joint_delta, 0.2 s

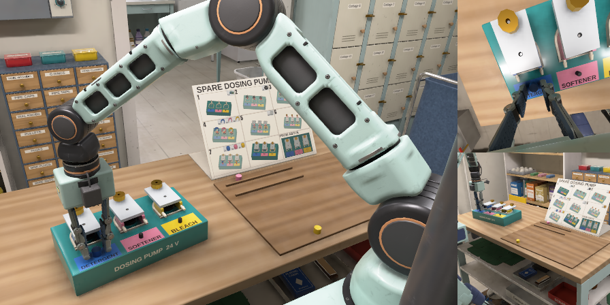R joints -25 45 22 86 -20 52 48, 461 363 90, 0 0 -100, 10 -99 0, 31. Torso joints 345. Base. Camera -201 415 635, 78 -42 -46, -46 -89 3

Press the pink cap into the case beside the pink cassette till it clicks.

R513488517498495517502500 B500500500
